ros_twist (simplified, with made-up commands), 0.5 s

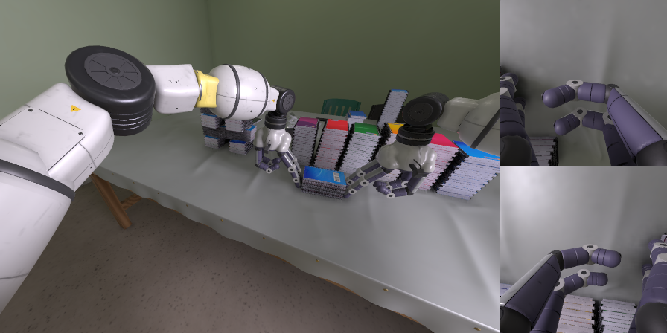R 735 -467 16, -2 -8 -100, 22 97 -8, 80, tips 29 42 167, 29 148 219, -29 149 218, -29 35 187. L 843 5 17, 2 8 -100, 22 97 9, 83, tips 29 -40 152, 29 -149 218, -29 -149 218, -29 -34 156. Camera 181 10 475, 84 9 -53, 11 -99 0

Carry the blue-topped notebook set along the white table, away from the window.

right_twist: {linear: {x: 0.010, y: 0.040, z: -0.040}, angular: {x: 0.34, y: -0.08, z: 0.00}}
right_gripper: {position: 0.085}
right_thumb: {thumb_x: 0.000, thumb_y: 0.000, thumb_z: -0.010}
right_index: {index_x: 0.000, index_y: 0.008, index_z: -0.007}
right_middle: {middle_x: 0.000, middle_y: 0.007, middle_z: -0.005}
right_ring: {ring_x: 0.000, ring_y: 0.001, ring_z: -0.013}
left_twist: {linear: {x: -0.010, y: -0.039, z: -0.040}, angular: {x: -0.32, y: 0.08, z: 0.00}}
left_gripper: {position: 0.088}
left_thumb: {thumb_x: 0.000, thumb_y: 0.000, thumb_z: 0.000}
left_index: {index_x: 0.000, index_y: -0.009, index_z: -0.006}
left_middle: {middle_x: 0.000, middle_y: -0.008, middle_z: -0.005}
left_ring: {ring_x: 0.000, ring_y: 0.000, ring_z: 0.000}
